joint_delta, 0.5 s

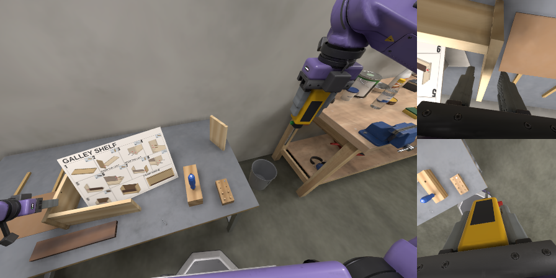R joints 149 56 62 99 -4 -138 -80, 432 -290 520, 1 0 -100, -12 -99 0, 46. L joints 110 117 58 101 -82 -60 10, 382 619 148, 45 4 -89, -13 99 -2, 39. Torso joints 826. Base. Camera 129 -6 760, 67 -5 -74, -8 -100 0

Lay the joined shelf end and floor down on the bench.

R502500500500502498501490 L496524532522510463507500 B500500500
